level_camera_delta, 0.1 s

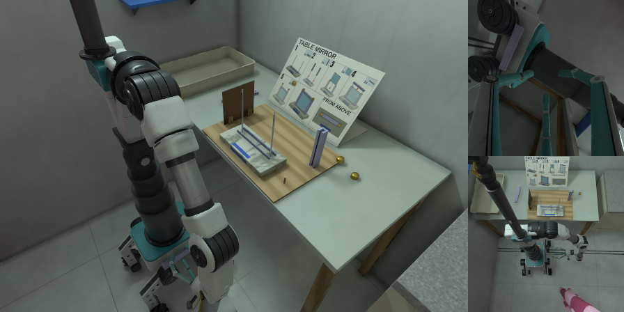R -230 1023 500, -60 21 77, -13 -98 17, 61, tips 0 -37 199, 32 19 199, -32 19 199. Base. Camera 1530, -1 69 73, 100 2 0

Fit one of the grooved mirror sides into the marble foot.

R500524500500500501500t500500500i500500500m500500500 B500500500
